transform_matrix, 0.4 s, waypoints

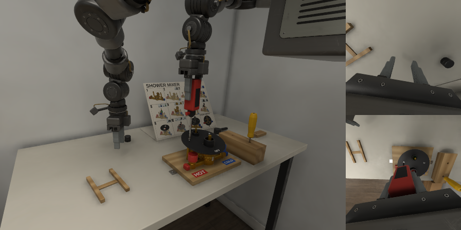R 415 91 269, 0 0 -100, 27 -96 0, 42. L 594 297 62, 0 -1 -100, 81 -59 1, 44. Base. Camera -74 506 386, 79 -54 -29, -56 -83 4
right matrix: 0.964 0.267 0.003 0.415 0.267 -0.964 0.001 0.091 0.003 0.000 -1.000 0.269; gripper: 0.042
left matrix: 0.592 0.806 0.004 0.594 0.806 -0.592 -0.005 0.297 -0.002 0.006 -1.000 0.062; gripper: 0.044
base: 0.000 0.000 0.000

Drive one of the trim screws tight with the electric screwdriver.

right matrix: 0.964 0.266 0.002 0.414 0.266 -0.964 -0.004 0.090 0.000 0.004 -1.000 0.264; gripper: 0.032
left matrix: 0.592 0.806 0.003 0.595 0.806 -0.592 -0.005 0.297 -0.002 0.006 -1.000 0.061
